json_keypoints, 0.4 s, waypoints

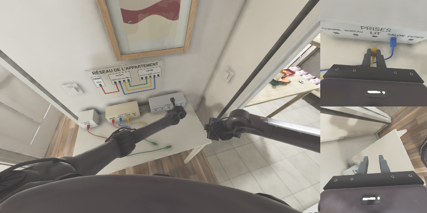R 448 -265 145, 48 -12 -87, -86 13 -50, 30. L 617 -38 45, 55 20 -81, 34 -94 0, 14. Base. Head 5 52. Camera 131 4 739, 61 5 -79, 9 -100 0
{"right": {"points": [390.3, -250.3, 249.1, 469.8, -268.3, 157.5, 427.1, -261.9, 132.8]}, "left": {"points": [551.2, -62.0, 142.2, 623.3, -53.5, 45.2, 611.7, -21.8, 45.2]}, "base": [0.0, 0.0, 0.000], "head": [0.087, 0.907]}

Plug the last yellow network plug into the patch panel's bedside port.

{"right": {"points": [390.4, -251.0, 249.6, 469.7, -268.8, 157.8, 427.0, -262.3, 133.2]}, "left": {"points": [571.7, -54.4, 143.9, 640.8, -39.6, 46.4, 633.9, -20.8, 46.4]}, "base": [0.2, -0.7, 0.000], "head": [0.085, 0.907]}
